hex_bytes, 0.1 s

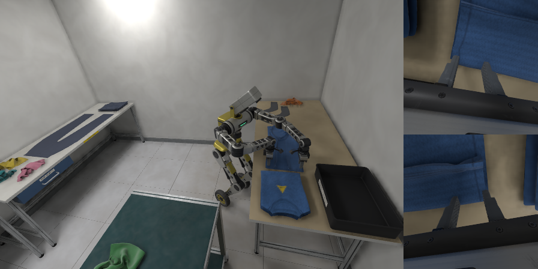R 406 1070 1159, 0 100 0, -27 0 -96, 42. L 628 1069 1094, 0 100 0, 26 0 97, 42. Base. Camera 1913, -7 54 84, 99 13 0

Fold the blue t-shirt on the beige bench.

8057FE8328008008009D37FC7FE8388008008009E5800800800
